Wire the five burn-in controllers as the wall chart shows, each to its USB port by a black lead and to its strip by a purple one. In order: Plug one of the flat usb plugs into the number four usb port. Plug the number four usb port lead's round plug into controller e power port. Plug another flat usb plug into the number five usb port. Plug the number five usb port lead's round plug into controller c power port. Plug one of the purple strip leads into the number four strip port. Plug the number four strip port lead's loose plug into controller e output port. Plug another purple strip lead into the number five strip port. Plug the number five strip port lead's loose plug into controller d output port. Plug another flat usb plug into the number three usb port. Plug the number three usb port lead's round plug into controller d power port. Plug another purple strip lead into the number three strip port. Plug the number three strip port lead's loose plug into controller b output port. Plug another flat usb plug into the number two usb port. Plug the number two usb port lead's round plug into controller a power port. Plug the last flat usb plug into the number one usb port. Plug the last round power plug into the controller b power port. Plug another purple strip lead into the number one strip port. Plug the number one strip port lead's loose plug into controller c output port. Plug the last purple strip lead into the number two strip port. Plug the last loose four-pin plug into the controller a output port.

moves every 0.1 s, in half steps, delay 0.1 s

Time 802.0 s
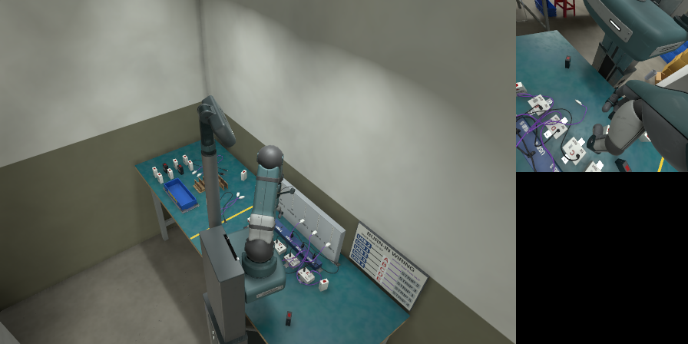C540 R528835549534594506442526423016t517525606i517569608m506543575e513710515

hold
hold
hold
hold
R499510494498500500500t500498500i500501500
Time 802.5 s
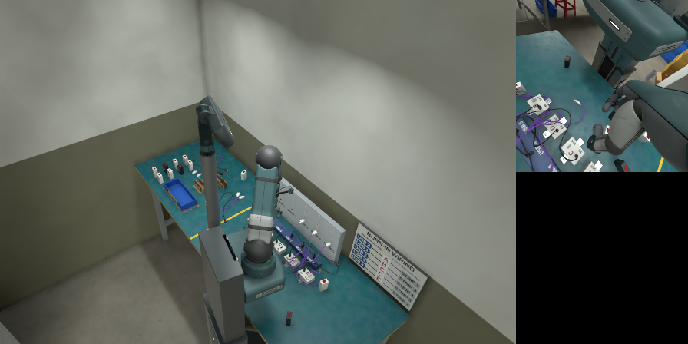C540 R526834549534594507443526422016t517525606i517569608m506543575e513710515

R503522484496502501500
R503540472492502501500t500499500
R502556462488502502500
R500572451485502504500
R501584443483504503500
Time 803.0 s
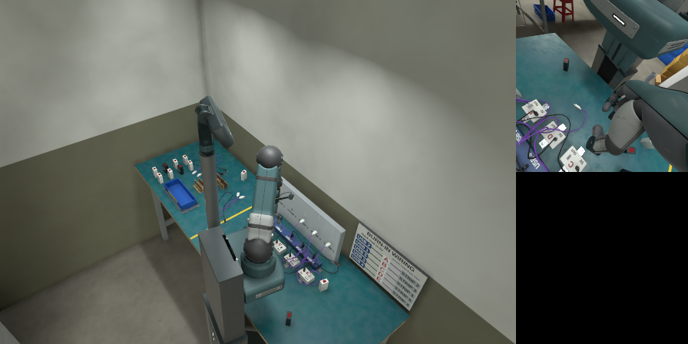C540 R526842543533594501442521422018t517524606i517570608m506543575e514714520

R500588439481504503500
R500588441481504503500
R497588445483504503500
R496588449485502504500
R496586461489502504500
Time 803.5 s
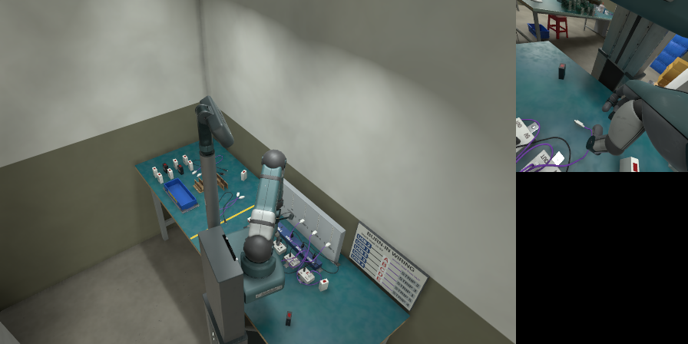C540 R526868526529594483438505422018t517524606i517570608m506543575e521735538

R498584473493500503500
R499582484496500501500
R499580492
R500570498
R500560500
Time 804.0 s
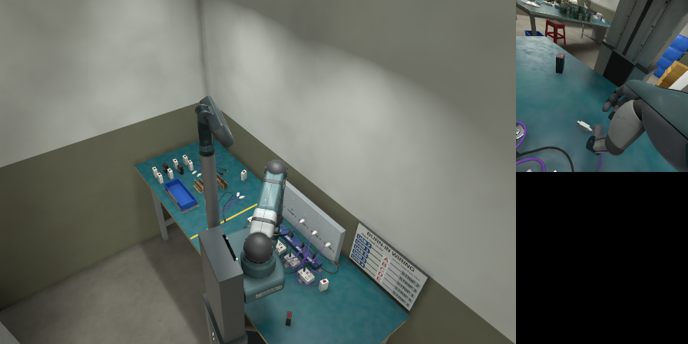C540 R525888521528593477438499422018t517524606i517570608m506543575e523753546

R500542500
R500526500
R502512500
hold
hold
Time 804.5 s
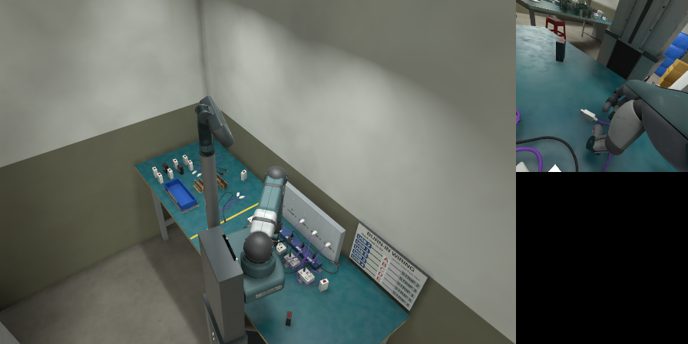C540 R525898521528593477438500422018t517524606i517570608m506543575e524762548

R500500500
hold
R501504494500502500500
R504508488500504500500
R507514483500506500500
R508518479500506500500
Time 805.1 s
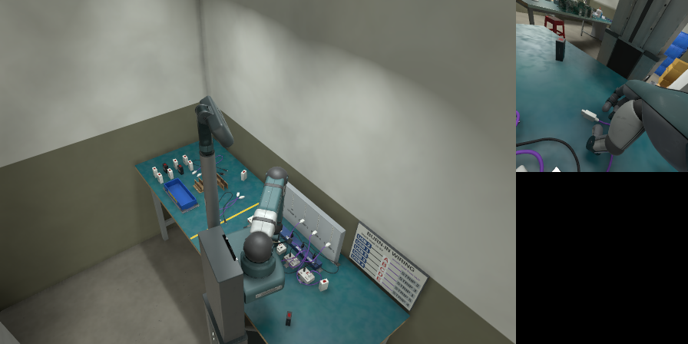C540 R526899520528593477436500423018t517524606i517570608m506543575e526764548

R506522479500506500500
R505522483500504500500
R502522488
R501520494
R500514500
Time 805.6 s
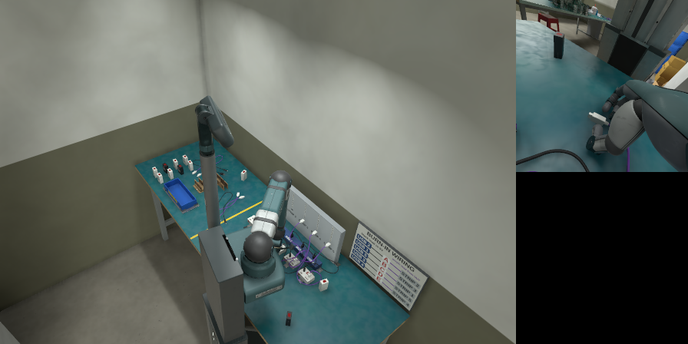C540 R527904515526593476433500425018t517524606i517570608m506543575e529768548

R500510500
hold
Ri499501500
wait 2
Rt500505501i500496501
hold
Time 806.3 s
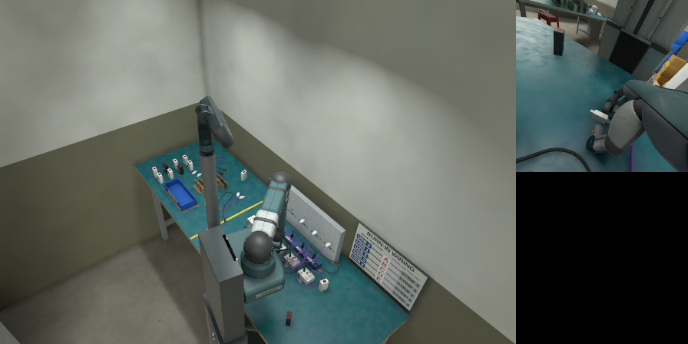C540 R527906515527593476433500425017t517524606i517569607m506543575e528770548

Ri501495500
Ri501495500
Ri501495500
Rt499498500i500495500
R500504498t499497500i500495500
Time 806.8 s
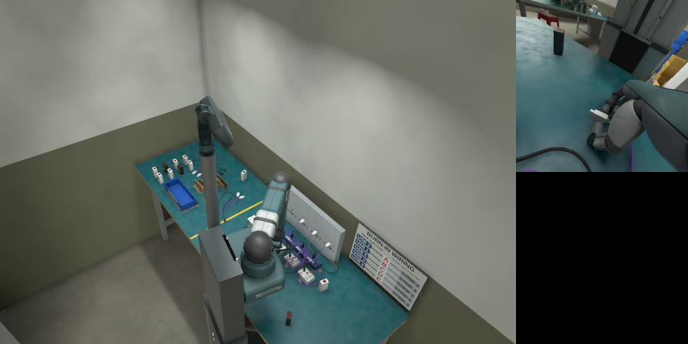C540 R527906516527593476433500425010t518528606i518562608m506543575e528770548

Ri500495500
Ri500495500
Ri500495501
Ri500496501
Ri500495500
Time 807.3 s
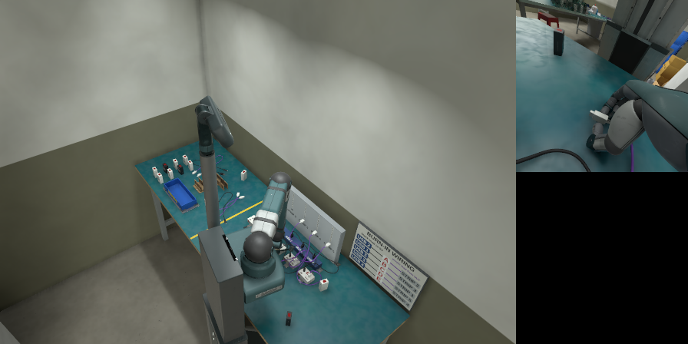C540 R527906515526593476433500425009t518526606i519555608m506543575e529770548

Rt499501500i500499499
Rt500503500i501498499m500501498
Rt500506499i501496498m500500497
Ri501496498m500500497
Rt500505499i501496498m500500497
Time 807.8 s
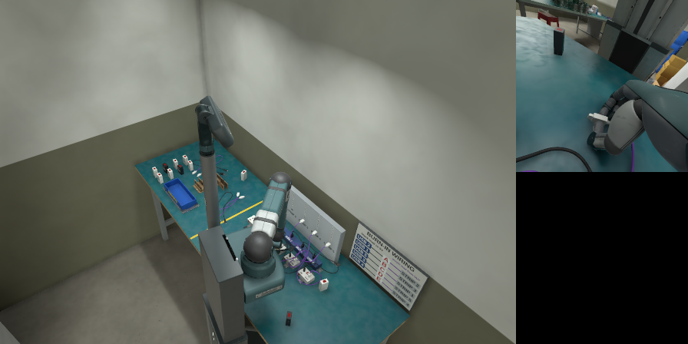C540 R527906516527593476433500425002t518530605i520552607m506543572e529770548

Rt500504499i501495498m500500497
Rm500500497
Rt499503499m500500497
Ri500494497m500500497
hold
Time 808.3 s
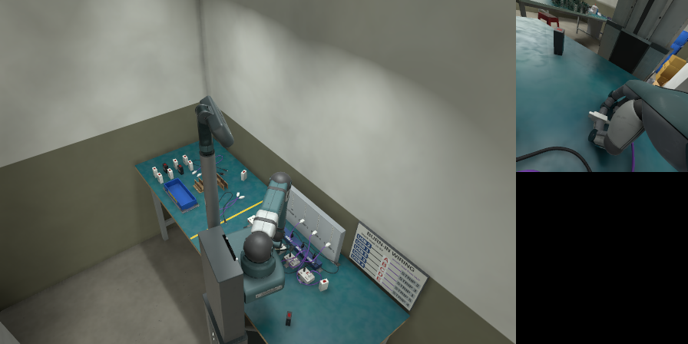C540 R527906516527593476433500425000t519532606i520552607m506543567e529770548

Rm500500497
hold
R500500498
R500492498m500501498
R500484498
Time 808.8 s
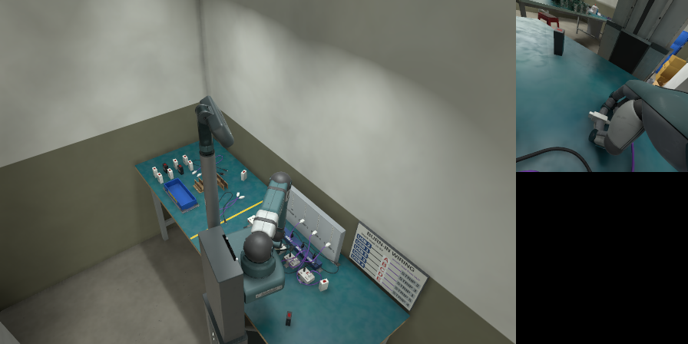C540 R527906515526593476433500425001t518532606i520552608m506544564e529770548

R500478500t499500499i500495497
R500474500t499499499i500496498m500500501
R500472500m500500502
R500478500m500500503
hold
